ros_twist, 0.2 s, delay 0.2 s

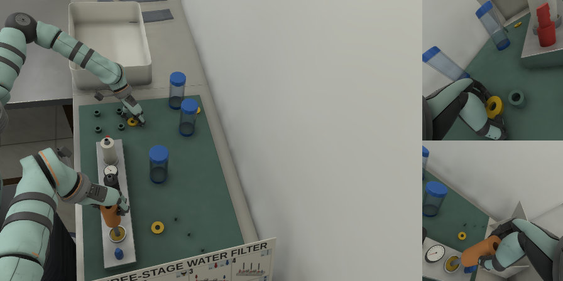R 402 -93 245, 0 0 -100, 95 -30 0, 32, tips 13 16 104, 18 60 105, 3 61 105. L 492 331 6, -10 -12 -99, -77 64 0, 23, tips 13 -14 90, 14 -62 92, 5 -37 62. Base. Camera 459 -421 985, 25 52 -81, 96 -25 14

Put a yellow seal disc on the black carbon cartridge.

right_twist: {linear: {x: 0.000, y: 0.000, z: 0.000}, angular: {x: 0.00, y: 0.00, z: 0.00}}
right_gripper: {position: 0.017}
right_thumb: {thumb_x: 0.000, thumb_y: 0.000, thumb_z: 0.000}
right_index: {index_x: 0.000, index_y: 0.000, index_z: 0.000}
right_middle: {middle_x: 0.000, middle_y: 0.000, middle_z: 0.000}
left_twist: {linear: {x: 0.002, y: -0.001, z: 0.004}, angular: {x: 0.00, y: 0.00, z: 0.00}}
left_gripper: {position: 0.007}
left_thumb: {thumb_x: 0.000, thumb_y: -0.013, thumb_z: -0.004}
left_index: {index_x: 0.005, index_y: 0.011, index_z: -0.007}
left_middle: {middle_x: 0.000, middle_y: 0.000, middle_z: -0.008}
cmd_vel: {linear: {x: 0.000, y: 0.000}, angular: {z: 0.00}}
